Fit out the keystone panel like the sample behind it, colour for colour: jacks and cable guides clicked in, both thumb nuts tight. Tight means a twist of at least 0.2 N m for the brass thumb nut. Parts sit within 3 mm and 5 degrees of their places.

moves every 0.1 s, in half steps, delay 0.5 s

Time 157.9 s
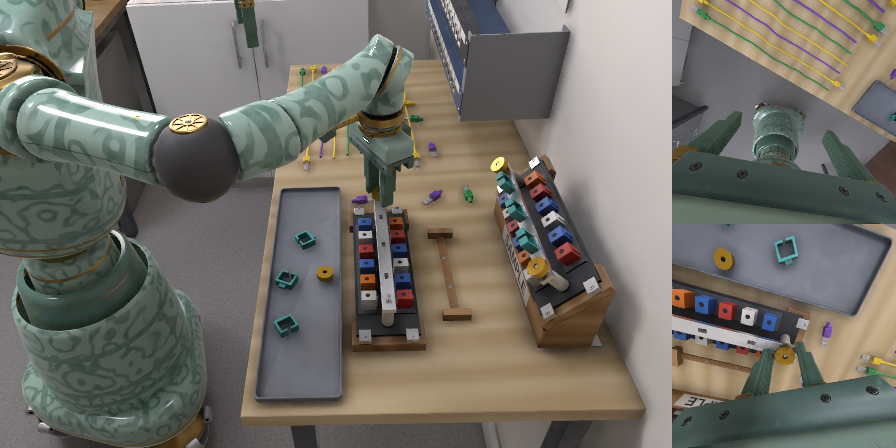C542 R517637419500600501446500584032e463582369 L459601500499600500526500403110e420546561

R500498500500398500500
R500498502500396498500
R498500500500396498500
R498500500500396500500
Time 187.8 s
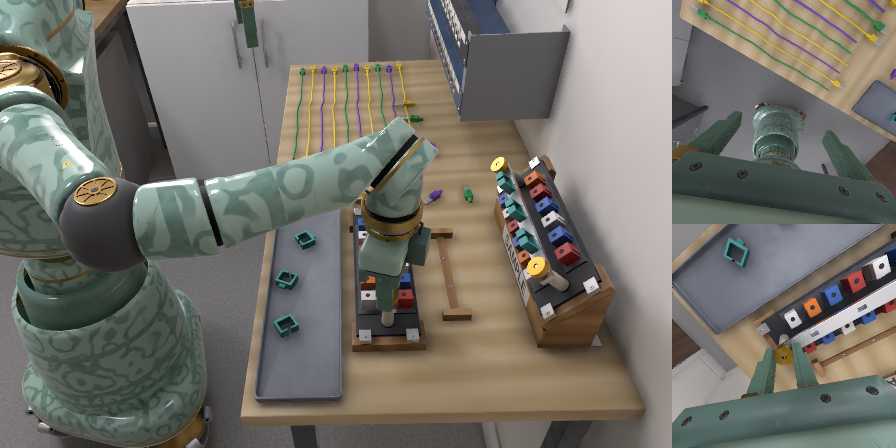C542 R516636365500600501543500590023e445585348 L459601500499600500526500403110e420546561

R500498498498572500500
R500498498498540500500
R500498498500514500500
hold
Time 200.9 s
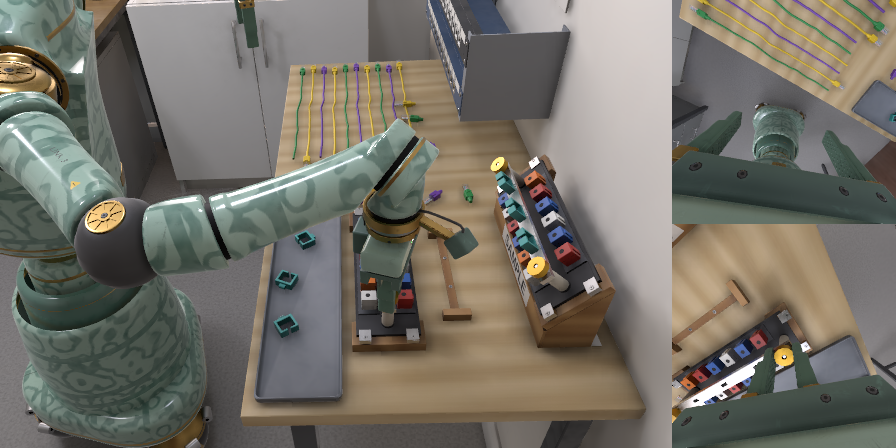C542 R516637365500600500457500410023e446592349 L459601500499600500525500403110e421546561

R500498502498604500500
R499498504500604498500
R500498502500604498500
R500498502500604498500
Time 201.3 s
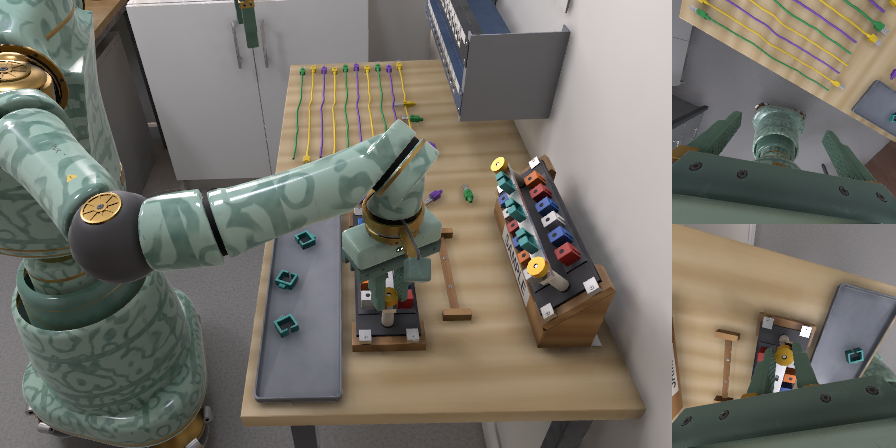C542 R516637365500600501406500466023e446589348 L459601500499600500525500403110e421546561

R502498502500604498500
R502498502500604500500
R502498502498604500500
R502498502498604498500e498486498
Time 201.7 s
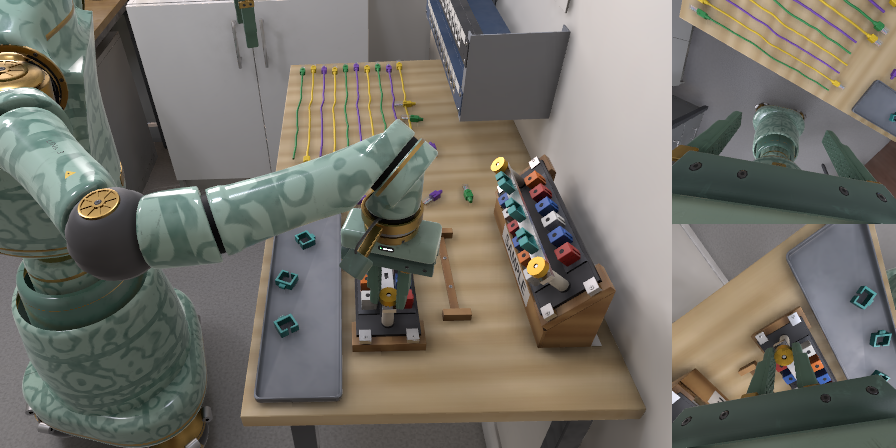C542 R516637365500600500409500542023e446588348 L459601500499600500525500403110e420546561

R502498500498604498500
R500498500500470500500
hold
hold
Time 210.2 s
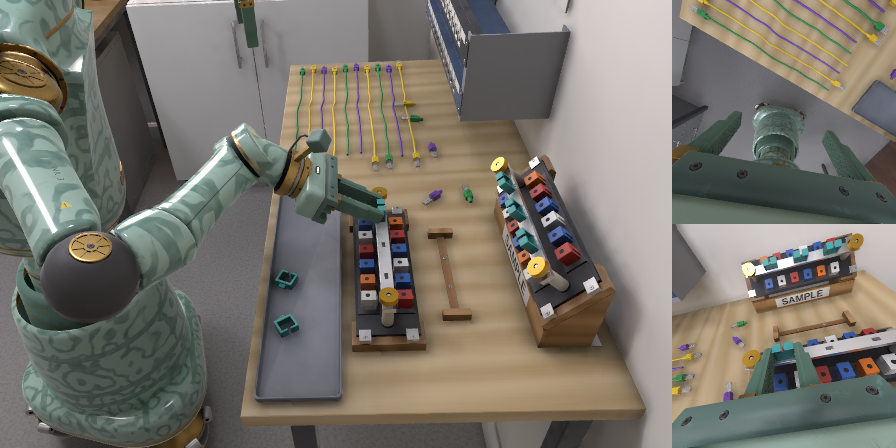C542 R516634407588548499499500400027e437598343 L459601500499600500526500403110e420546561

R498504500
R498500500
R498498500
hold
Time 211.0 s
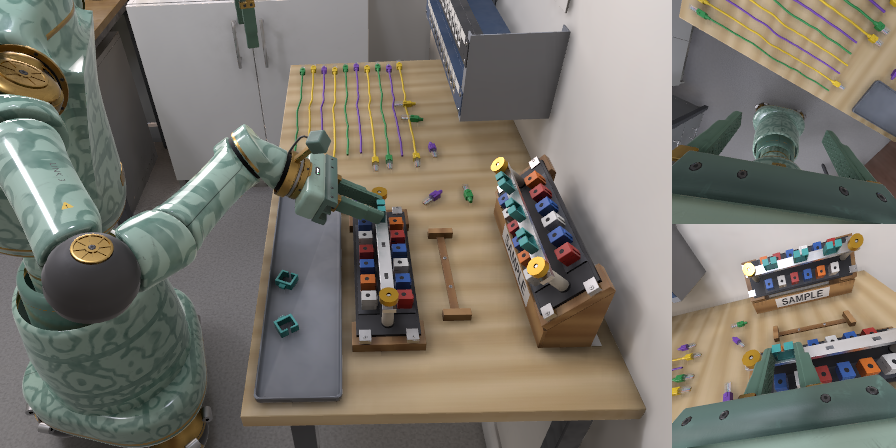C542 R516634407588548499499500400027e437598343 L459602500499600500526500403110e421546561

R500496500
R500486500
R498474500
R496462497500502502500
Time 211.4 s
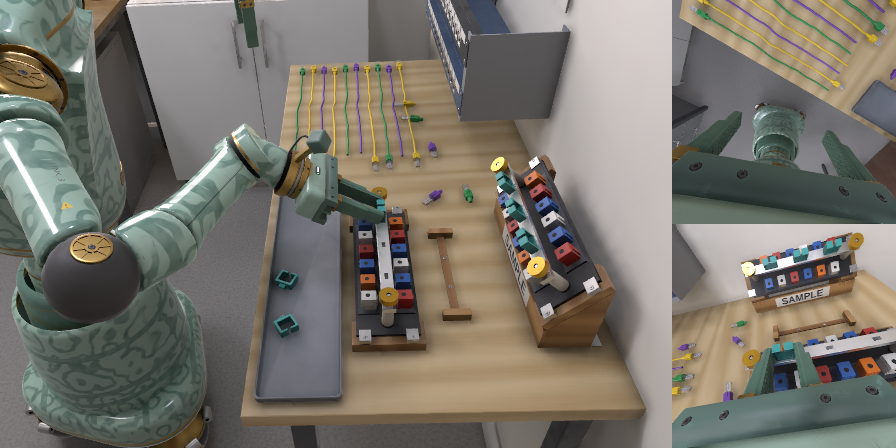C542 R516634407587549499499500400038e437598343 L459601500499600500526500403110e420546561

R493454493501506508500
R481466477502518525500
R465484462503528543500
R455496450507536556500
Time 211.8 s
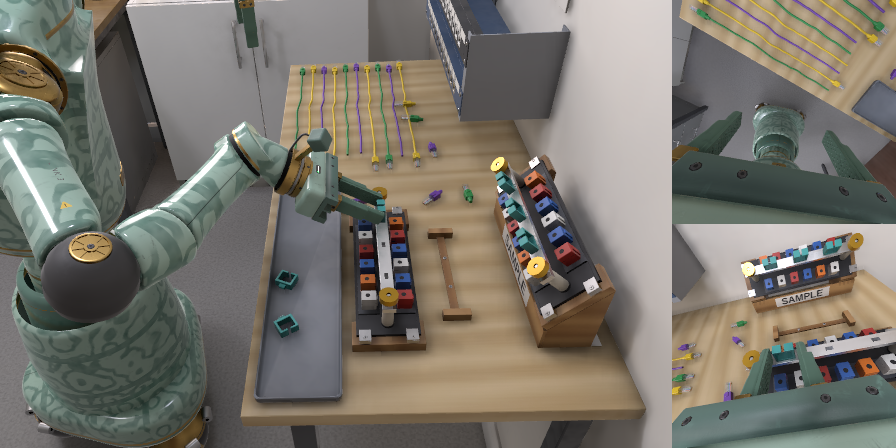C542 R516633407587549499499500400033e437598343 L459601500499600500526500403110e420546561

R450498444513542561500
R448500443518544564500
R448502443523544562500
R449510441527544559500
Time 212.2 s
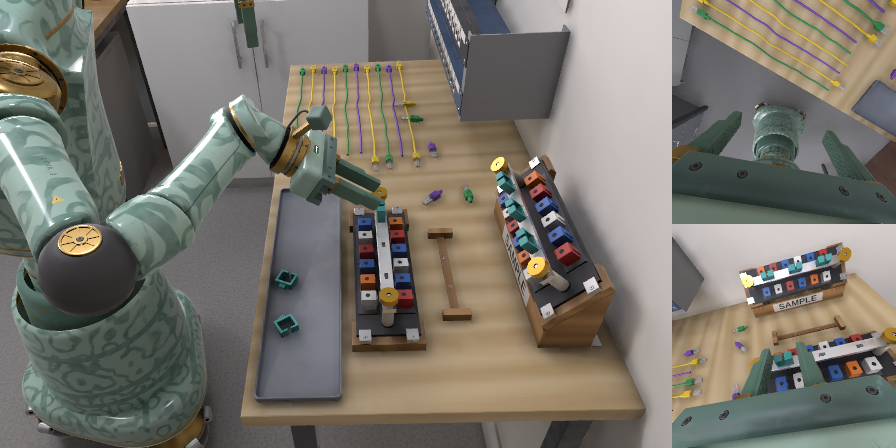C542 R514625405582556494493500400033e438595343 L459601500499600500526500403110e420546561

R447522441531544558500
R447538441538544555500
R446550443543542551500
R446556443545542548500
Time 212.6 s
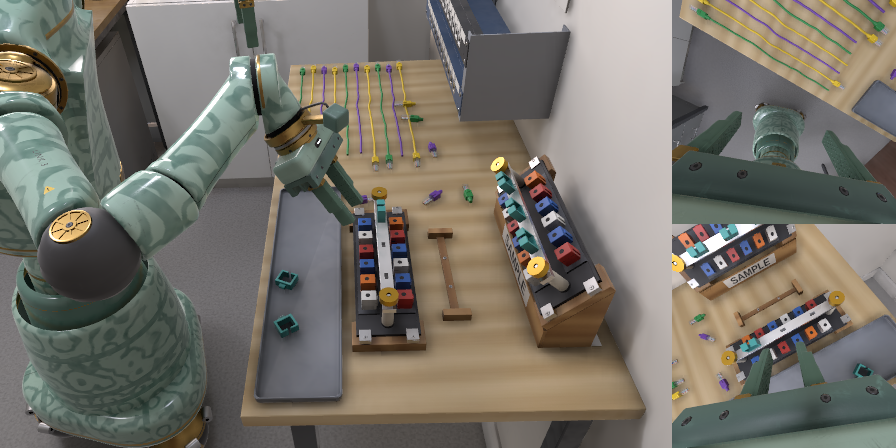C542 R504624394548586483465501406033e440590344 L459601500499600500526500403110e420546561

R450556444546542542500
R457552451541536533500
R465544462533528523500
R479528478520516513500
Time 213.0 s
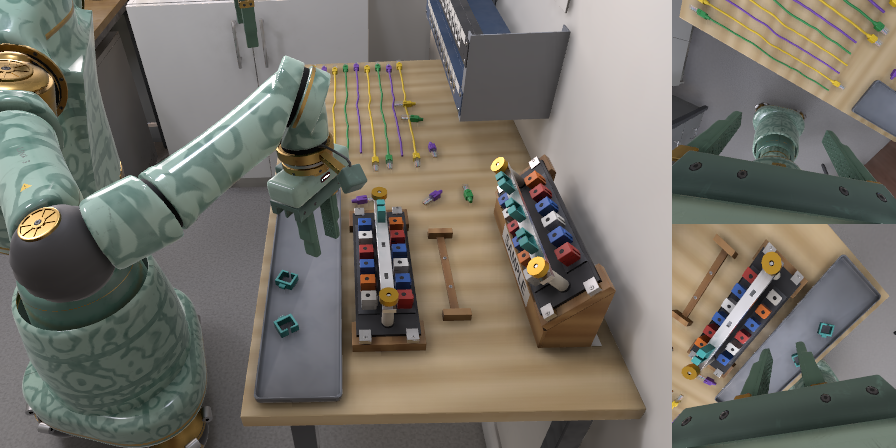C542 R493629382504600498437501422033e434587340 L459601500499600500526500403110e420546561

R491516493
hold
hold
R498498500500500500500
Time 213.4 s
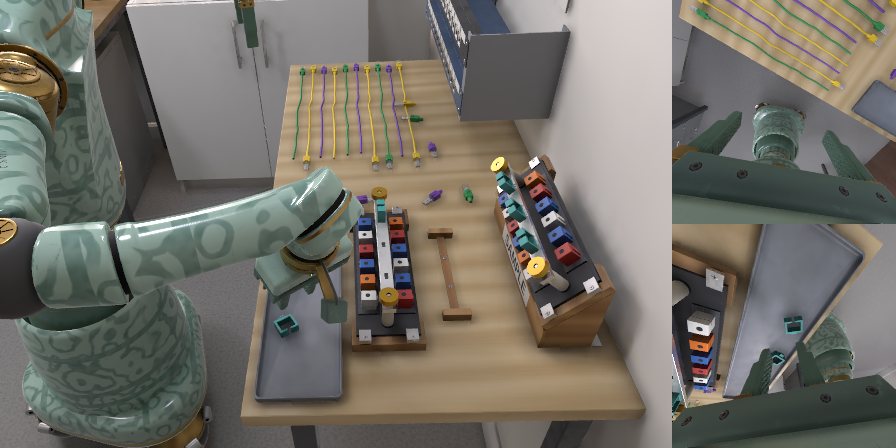C542 R483641370478592533417501444033e425586335 L459601500499600500526500403110e420546561

hold
R500500500
R500504502
R500510502
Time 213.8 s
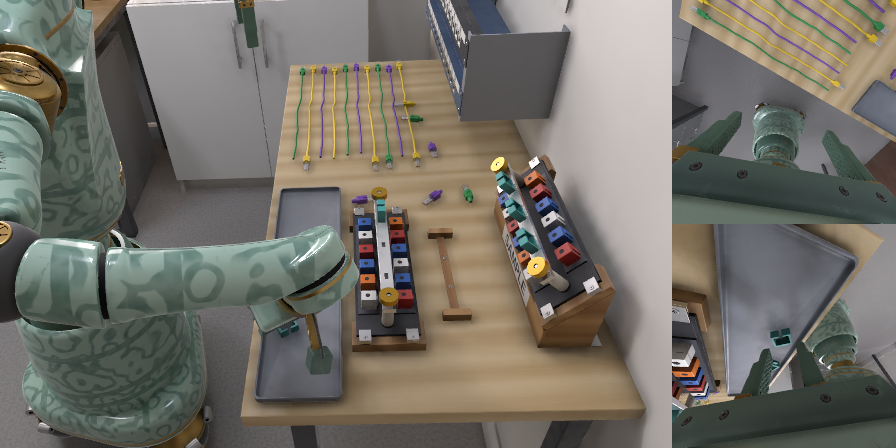C542 R481646367476587543413500450033e423586334 L459601500499600500526500403110e420546561

R498518502
R498524500
R498522500
R500514500
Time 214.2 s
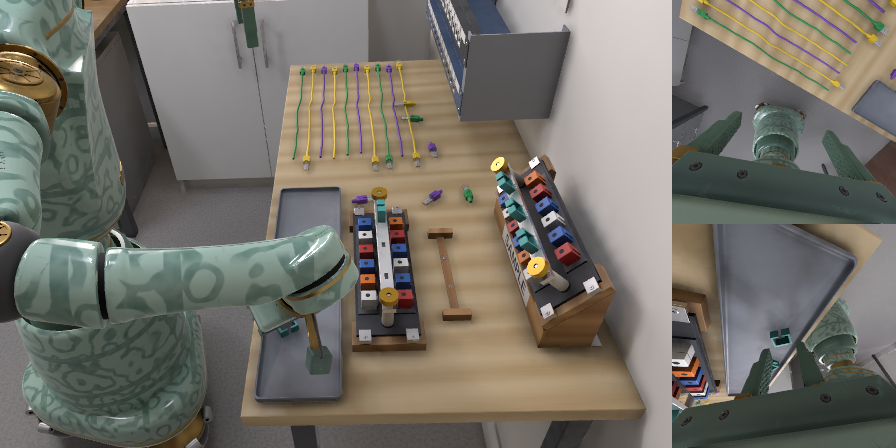C542 R480646367476587543413500450033e423586334 L459601500499600500526500403110e420546561

hold
hold
R498498502500500500467
hold
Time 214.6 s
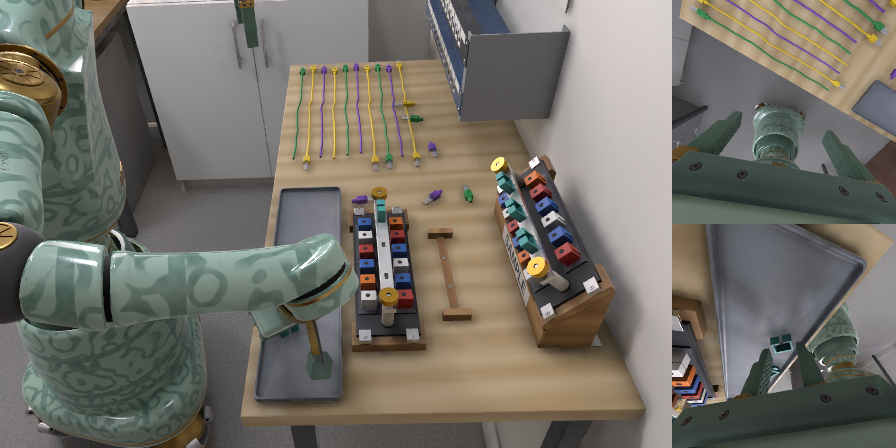C542 R480649368476587543413500450033e424587335 L459601500499600500526500403110e420546561

hold
R500500500
hold
hold
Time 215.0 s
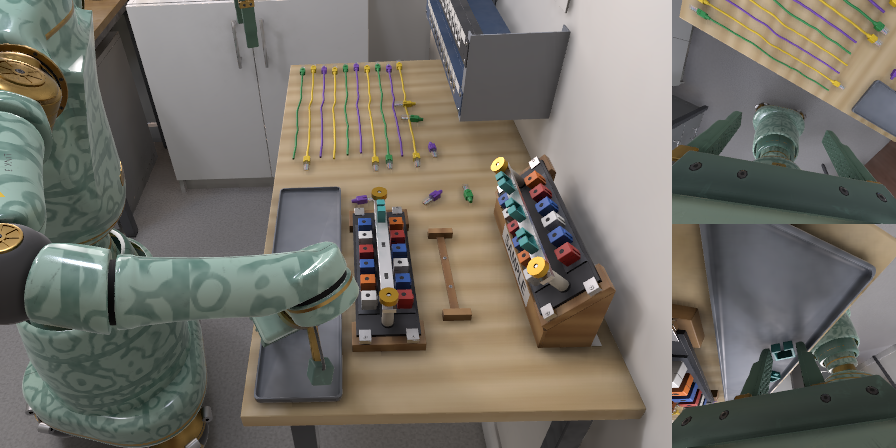C542 R481651368476587543413500450033e424587335 L459601500499600500526500403110e420546561

R500488500
R502472500496498499500
R509442507489490494500
R520418515478482484500
R534410526464470474500
R546418532455462465500
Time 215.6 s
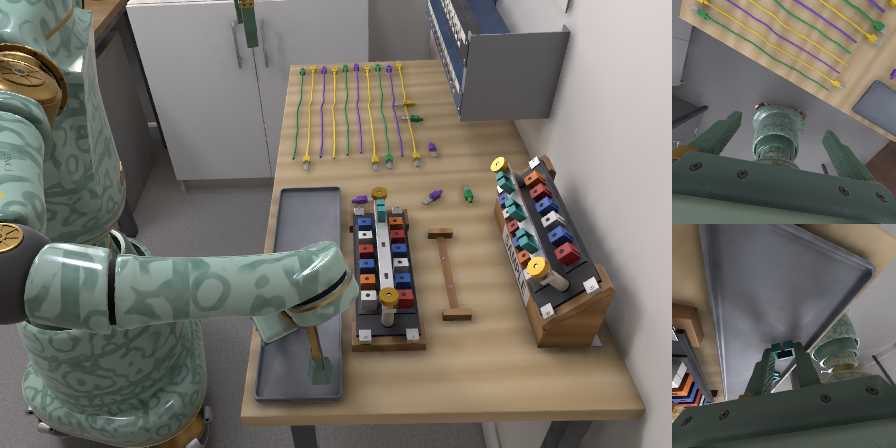C542 R480651368475587543413500450027e424587335 L459601500499600500526500403110e420546561

R551446534452458456500
R553476537455456450500
R553492537460456447500e515502506
R551498536464456444500
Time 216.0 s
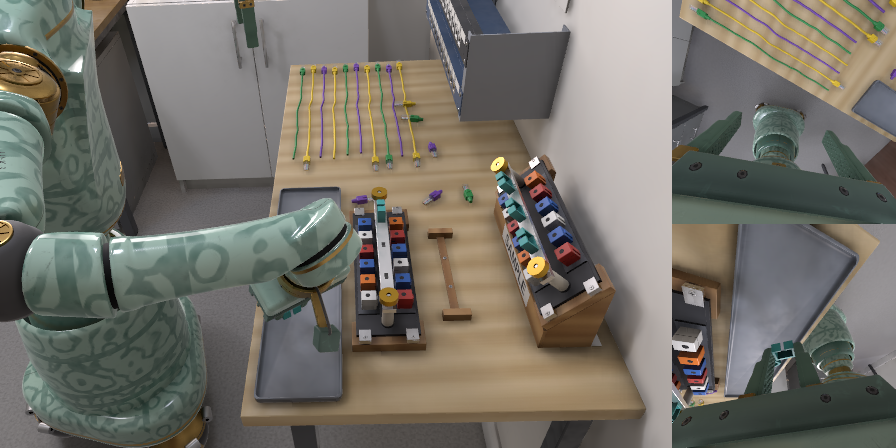C542 R483640369478591534417501444027e424586335 L459601500499600500526500403110e420546561

R551500536469456440500
R551502536475456439500
R551502534480456436500
R549502534484456435500
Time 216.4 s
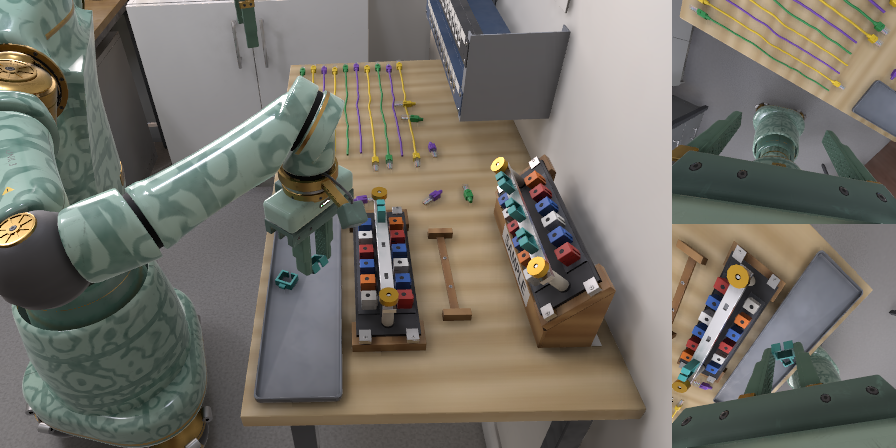C542 R493628376503600497437500422027e432587339 L459601500499600500526500403110e420546561

R543500533489458440500
R536500530494464448500
R521504520499476467500
R509506507500488486500
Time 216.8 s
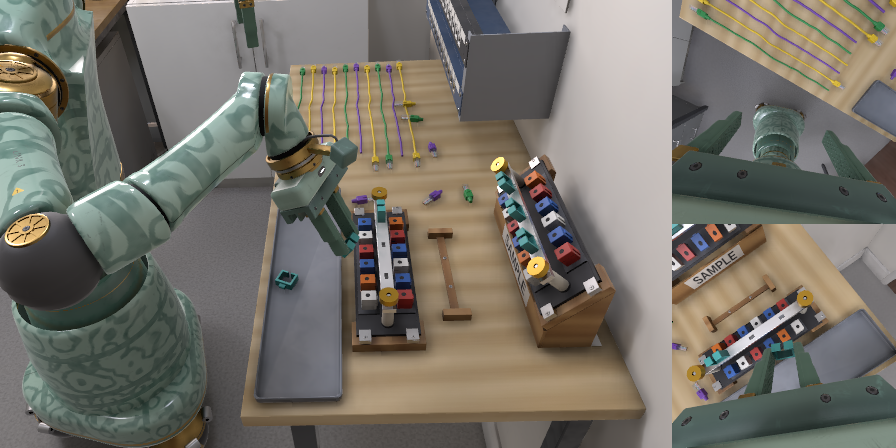C542 R505628384548586482465500406027e432588339 L459601500499600500526500403110e421546561

R502512498
R498518498
R498516498
R498510500
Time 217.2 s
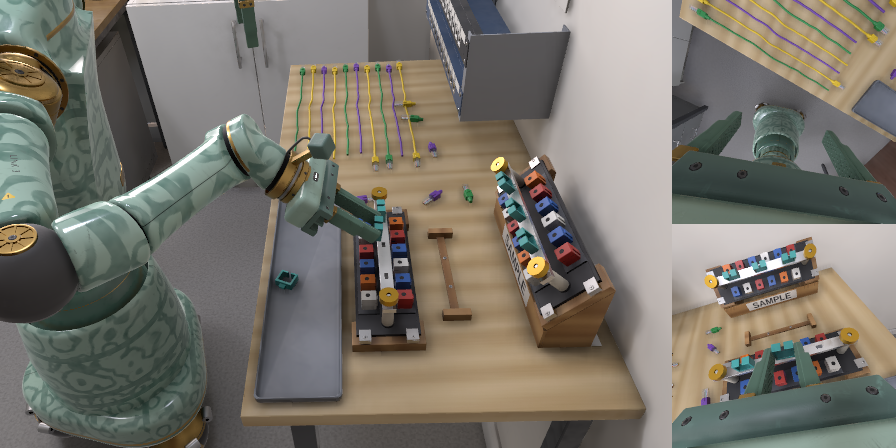C542 R515628391583555494493500400027e427589336 L459601500499600500526500403110e420546561

R498504500
hold
hold
R500502500
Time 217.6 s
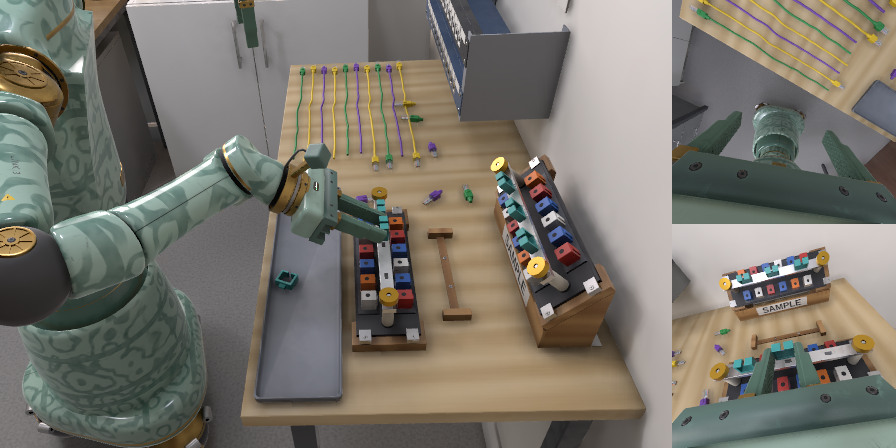C542 R516630392587550499499500400027e426589336 L459601500499600500526500403110e420546561

R500506500
R500508500
R498506500
R498506500
R498508500
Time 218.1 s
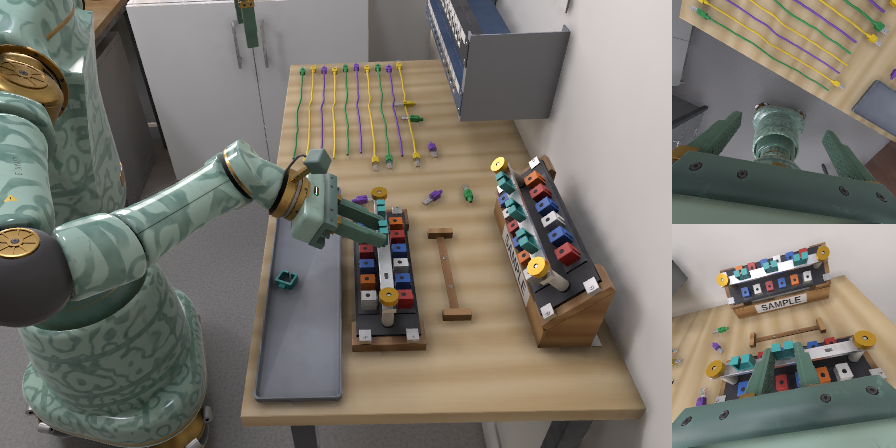C542 R516631392587550499498500400027e426589336 L459601500499600500526500403110e420546561

R498516500
R498522500
R498524500
R498530500
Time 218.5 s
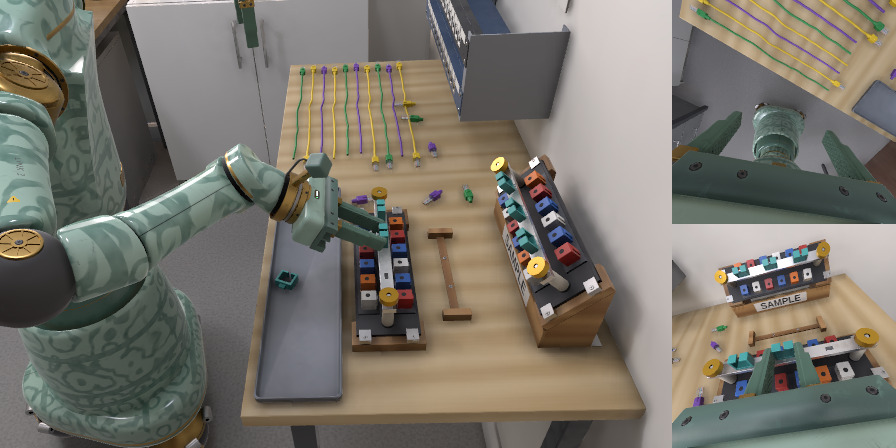C542 R516633392587550499498500400027e426590336 L459601500499600500526500403110e420546561

hold
hold
R498514500
R498502500
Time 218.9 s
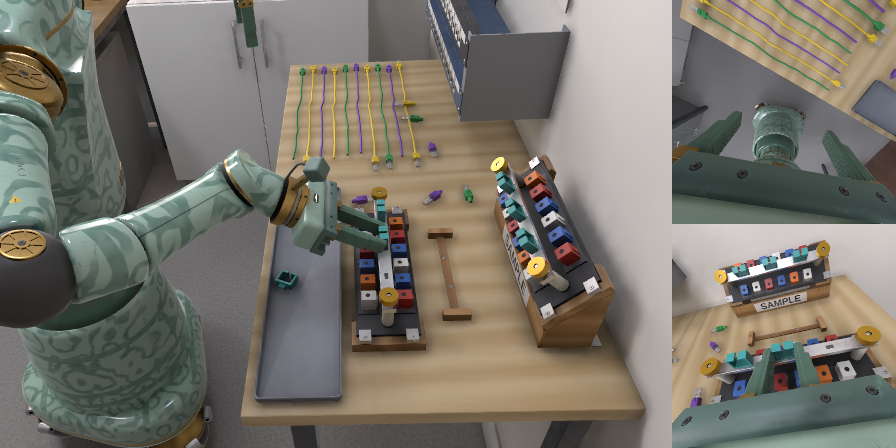C542 R516634392588547498498500400027e426590336 L459601500500600500526500403110e420546561

R498496500
R498494500
hold
hold
hold
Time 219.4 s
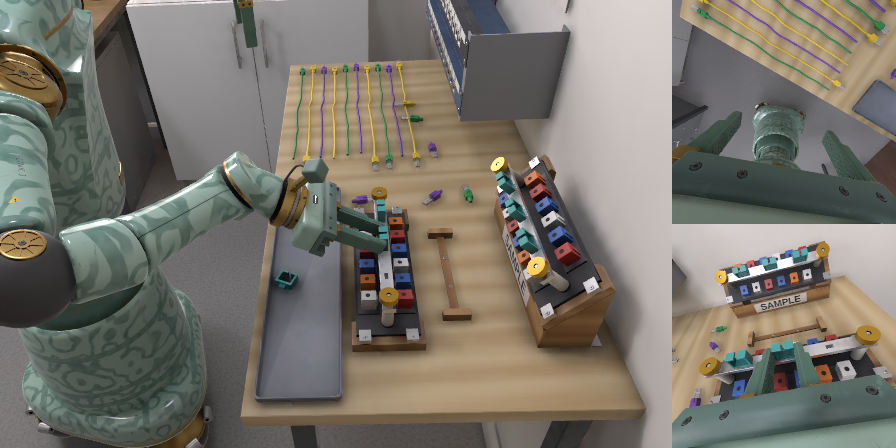C542 R516634392588547498498500400027e426591336 L459601500499600500526500403110e421546561

R498496500500500500510
R498498500500500500506
hold
R500500500
R500486500
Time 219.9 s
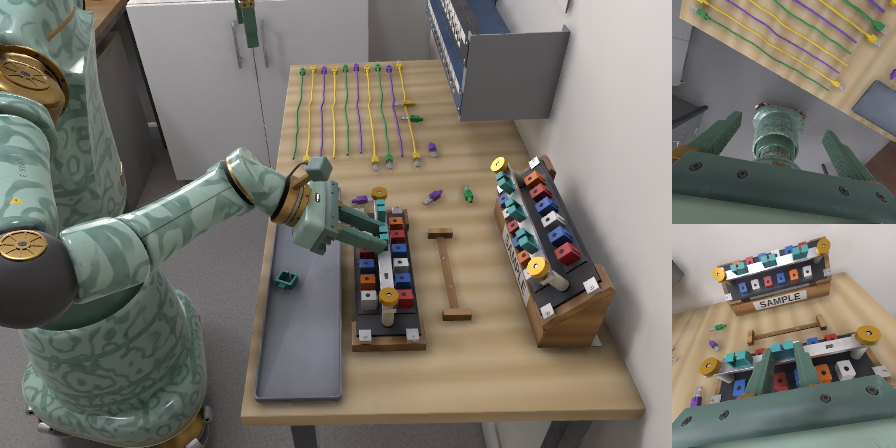C542 R516634392587550499498500400027e426590336 L459601500499600500526500403110e420546561

R498472500
R490464498501504506500
R478462499501508518500
R454474497502516539500
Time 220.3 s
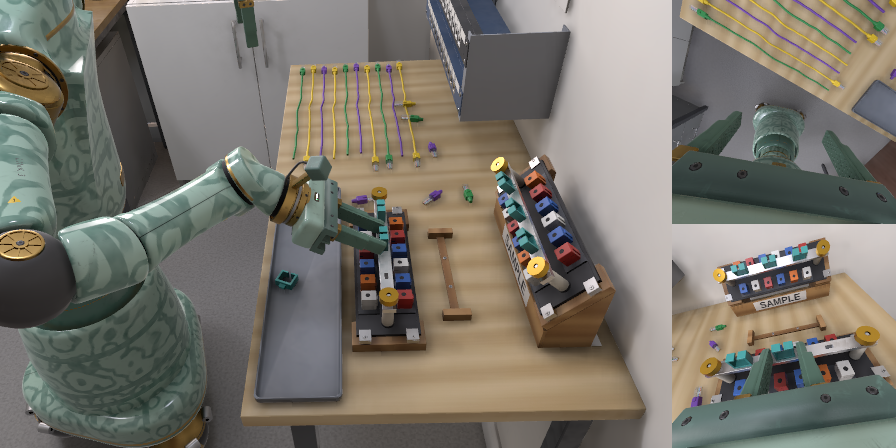C542 R516634392587550499498500400033e426590336 L459601500499600500526500403110e420546561

R432492493505524556506
R420504493508526566500
R416514491511528571500
R414538491517528572500
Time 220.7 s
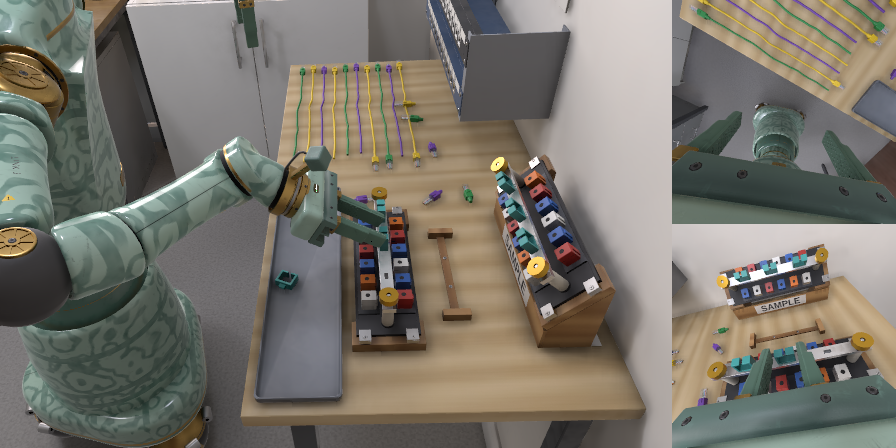C542 R515629392586551498497500400033e426589336 L459601500499600500526500403110e420546561

R414562491519528570500
R422576492521526562500
R434576494518522549500
R458558495511514530500
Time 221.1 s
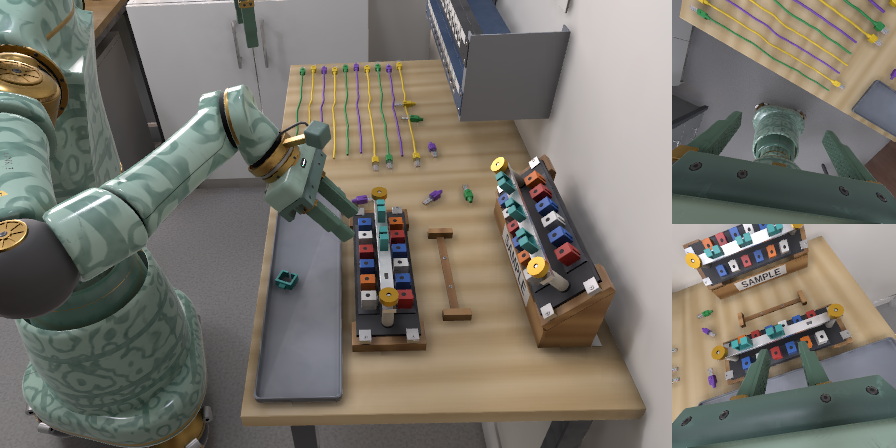C542 R503626390561578489482501402039e428587337 L459601500499600500526500403110e420546561

R482534497504506513500
R496516499501502504500
hold
hold
